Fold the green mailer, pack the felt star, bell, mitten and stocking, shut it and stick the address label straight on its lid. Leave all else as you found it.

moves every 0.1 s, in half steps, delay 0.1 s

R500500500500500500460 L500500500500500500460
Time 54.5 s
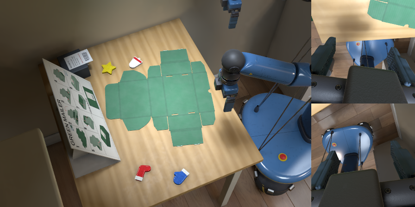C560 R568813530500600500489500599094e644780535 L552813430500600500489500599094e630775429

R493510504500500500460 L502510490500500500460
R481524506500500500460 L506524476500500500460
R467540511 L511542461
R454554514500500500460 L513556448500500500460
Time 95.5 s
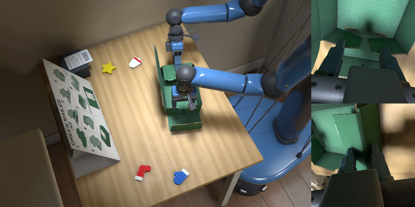C560 R512856497504591459491541591030e588796531 L516854446499600500600502509063e595795432

R487526498544502522500
R479530497536504537500
R473528497527504548500
R467524500518506553489
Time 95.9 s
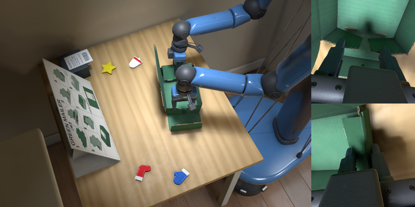C560 R509861496478597492488506599031e596798529 L516854446498600500600502509063e595795432

R463520504507504553500
R461516505500502548483
R467514508496500538500
R477510513497500527480
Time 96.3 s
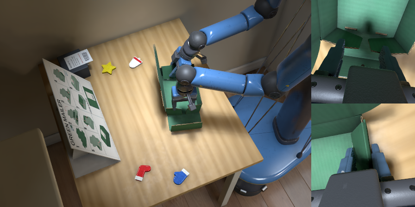C560 R504863497448585495490500599027e606799532 L516854446498600500600502510064e595795432

R484512506499502514500
hold
R490514501
R490518501
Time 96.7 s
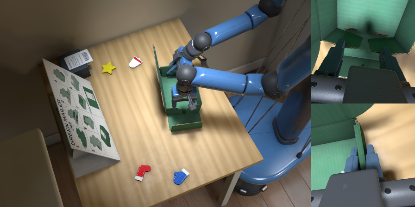C560 R502863498440580493489500599015e608799533 L516854446498600500600502510063e595795432

R490522501
R493526501
R496532501
R499536501
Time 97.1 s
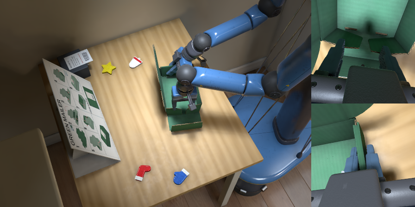C560 R502865498439579493489500599015e607799533 L516854446498600500600502510063e595795432

R501538501
R503542503
R501544504
R501544504
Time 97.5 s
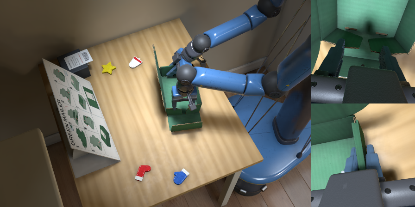C560 R502866498441581493489500599015e606799532 L516854446497600500600503510063e595795432

hold
hold
hold
R497530503
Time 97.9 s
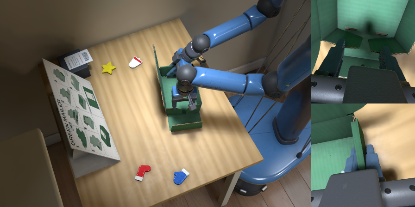C560 R502867498442581494489500599014e606799532 L516854446497600500600503510063e595795432

R496518501
R494508500500500506500
R492500500
R490498498
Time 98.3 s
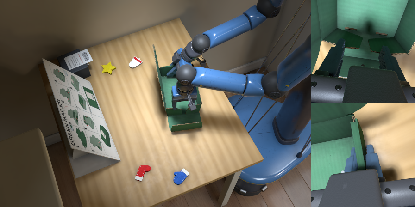C560 R502866498442581494490500599014e607800533 L516854446498600500600502509063e595795432

R490498498
hold
hold
R493504498
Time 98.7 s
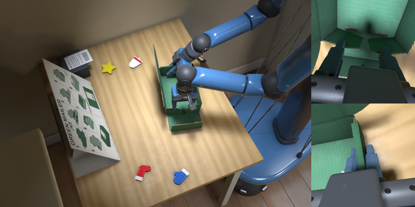C560 R502866498440580494489500599014e607799533 L516854446498600500600502510063e595795432

R494510500
R497518500
R499526501
R501534501
R503540503
R503546503
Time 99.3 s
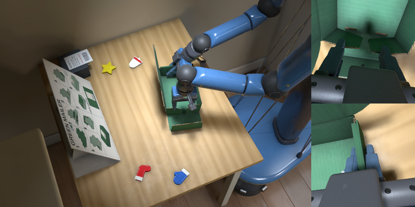C560 R502866498440580493489500599014e607799532 L516854446497600500600503509063e595795432

R503546503500502503507
R503546503500502503506
hold
hold
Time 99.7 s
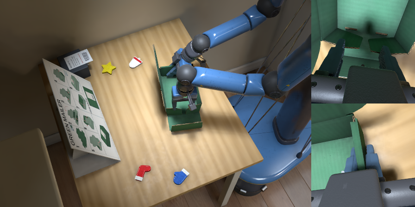C560 R502867498442581494489500599014e606799532 L516854446497600499600503509063e595795432

hold
hold
hold
R497528503
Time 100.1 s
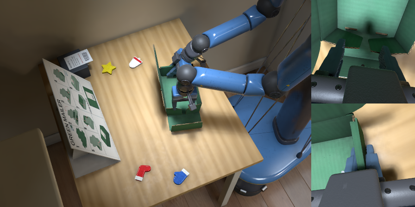C560 R502867498443582494489500599014e606799532 L516854446497600499600503509063e595795432

R496516501
R494506500500500508500
R493498498
R492496497
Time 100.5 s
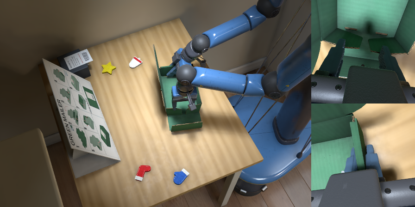C560 R502866498441581494489500599014e607800533 L516854446498600500600502509062e595795432

R492496497
hold
R493502498
R494506500
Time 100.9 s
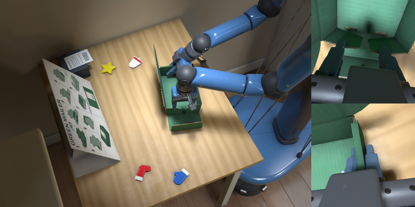C560 R502866498440580494489500599013e607799533 L516854446498600500600502509062e595795432

R496510498
R497518500
R500526500
R501534501
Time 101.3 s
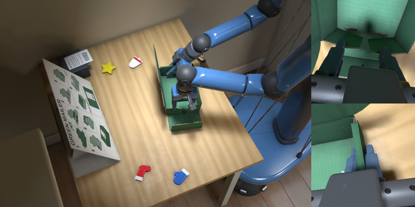C560 R502866498440580493489500599014e607799533 L516854446498600499600503509063e595795432

R503542503
R504550504
R505556503
hold
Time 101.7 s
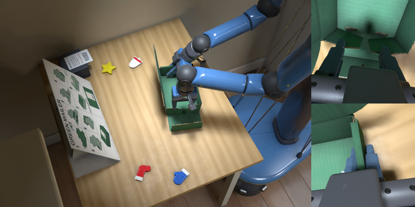C560 R502867498442581493489500599014e606799532 L516854446497600499600503509063e595795432

R504552504
hold
hold
hold
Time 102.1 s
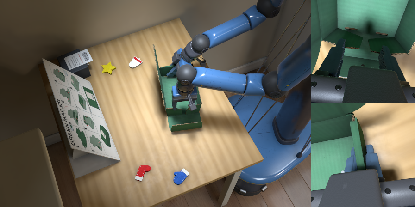C560 R502867498443582493489500599014e606799532 L516854446497600499600503509062e595795432

hold
hold
hold
hold
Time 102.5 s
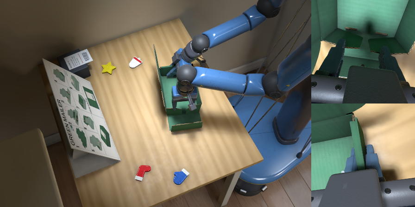C560 R502867498443582493489500599014e606799532 L516854446497600499600503509062e595795432

hold
hold
hold
hold
